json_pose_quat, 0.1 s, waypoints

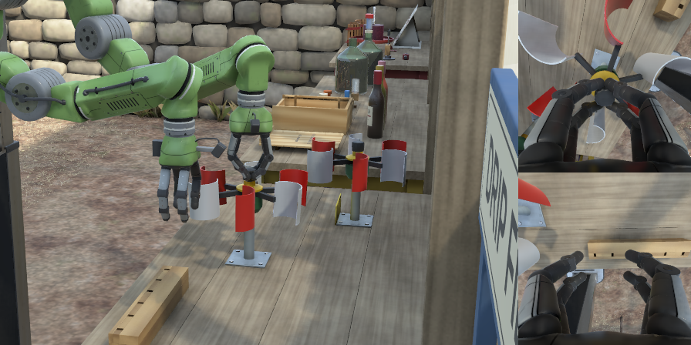R 463 -236 190, 0 0 -100, 2 -100 0, 60, tips 18 -38 147, 18 38 147, -18 38 147, -18 -38 147. L 551 -4 204, -1 0 -100, -96 -29 1, 0, tips 19 7 145, 18 -8 145, -18 -8 146, -18 9 146. Base. Camera 929 -1780 718, -19 94 -27, 98 20 1
{"right": {"position": [0.463, -0.236, 0.190], "rotation": [0.001, 1.000, 0.008, 0.001], "gripper": 0.060, "thumb": [0.018, -0.038, 0.147], "index": [0.018, 0.038, 0.147], "middle": [-0.018, 0.038, 0.147], "ring": [-0.018, -0.038, 0.147]}, "left": {"position": [0.551, -0.004, 0.204], "rotation": [0.003, 0.803, -0.596, -0.006], "gripper": 0.000, "thumb": [0.019, 0.007, 0.145], "index": [0.018, -0.008, 0.145], "middle": [-0.018, -0.008, 0.146], "ring": [-0.018, 0.009, 0.146]}, "base": [0.000, 0.000, 0.000]}

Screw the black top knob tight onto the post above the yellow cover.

{"right": {"rotation": [0.001, 1.000, 0.014, 0.001]}, "left": {"position": [0.551, -0.004, 0.205], "rotation": [0.006, 0.645, -0.764, -0.003], "thumb": [0.018, -0.003, 0.141], "index": [0.018, 0.009, 0.137], "middle": [-0.018, 0.008, 0.138], "ring": [-0.018, -0.007, 0.138]}, "base": [0.000, 0.001, 0.000]}
